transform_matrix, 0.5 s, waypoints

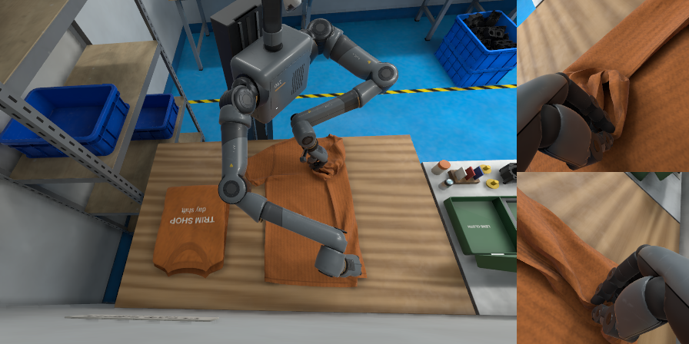R 655 -330 26, -9 -7 -99, 73 67 -12, 0, tips 17 44 121, 24 58 125, 6 55 124, -13 50 121. L 332 -70 36, -18 -16 -97, -73 -64 25, 0, tips 17 -46 120, 25 -59 125, 6 -55 124, -13 -50 121. Base. Camera 565 -568 957, -38 30 -87, 73 68 -8
right matrix: -0.672 0.734 -0.093 0.655 0.740 0.668 -0.073 -0.330 0.008 -0.118 -0.993 0.026; gripper: 0.000; thumb: 0.017 0.044 0.121; index: 0.024 0.058 0.125; middle: 0.006 0.055 0.124; ring: -0.013 0.050 0.121
left matrix: 0.659 -0.729 -0.184 0.332 -0.752 -0.639 -0.163 -0.070 0.001 0.246 -0.969 0.036; gripper: 0.000; thumb: 0.017 -0.046 0.120; index: 0.025 -0.059 0.125; middle: 0.006 -0.055 0.124; ring: -0.013 -0.050 0.121
base: 0.000 0.000 0.000

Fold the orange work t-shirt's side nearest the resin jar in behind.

right matrix: -0.672 0.736 -0.084 0.642 0.740 0.668 -0.073 -0.342 0.003 -0.112 -0.994 0.022; gripper: 0.028; thumb: 0.017 0.024 0.124; index: 0.026 0.069 0.124; middle: 0.006 0.068 0.124; ring: -0.014 0.065 0.121
left matrix: 0.659 -0.727 -0.194 0.319 -0.752 -0.639 -0.162 -0.081 -0.006 0.253 -0.968 0.029; gripper: 0.026; thumb: 0.016 -0.024 0.123; index: 0.026 -0.066 0.124; middle: 0.006 -0.067 0.124; ring: -0.014 -0.064 0.121
